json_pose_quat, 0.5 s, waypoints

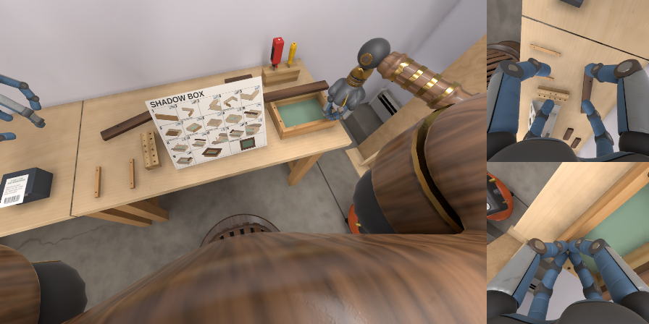R 503 -532 97, 0 1 -100, 100 1 0, 8, tips 0 -14 179, 14 0 179, 1 14 179, -14 0 178. L 595 529 304, 0 0 -100, 46 89 0, 88, tips 0 54 179, 53 0 179, 0 -54 179, -54 0 179. Base. Camera 93 -16 744, 41 -11 -91, -26 -97 0
{"right": {"position": [0.503, -0.532, 0.097], "rotation": [0.001, -0.702, -0.712, -0.003], "gripper": 0.008, "thumb": [0.000, -0.014, 0.179], "index": [0.014, 0.000, 0.179], "middle": [0.001, 0.014, 0.179], "ring": [-0.014, 0.000, 0.178]}, "left": {"position": [0.595, 0.529, 0.304], "rotation": [0.001, 0.234, 0.972, 0.001], "gripper": 0.088, "thumb": [0.000, 0.054, 0.179], "index": [0.053, 0.000, 0.179], "middle": [0.000, -0.054, 0.179], "ring": [-0.054, 0.000, 0.179]}, "base": [0.000, 0.000, 0.000]}

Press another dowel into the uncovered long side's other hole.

{"right": {"position": [0.503, -0.531, 0.100], "rotation": [0.001, -0.699, -0.715, 0.002], "gripper": 0.007, "thumb": [0.000, -0.012, 0.179], "index": [0.012, 0.000, 0.178], "middle": [0.000, 0.011, 0.179], "ring": [-0.011, 0.000, 0.179]}, "left": {"position": [0.595, 0.530, 0.304], "gripper": 0.089, "ring": [-0.053, 0.000, 0.179]}}
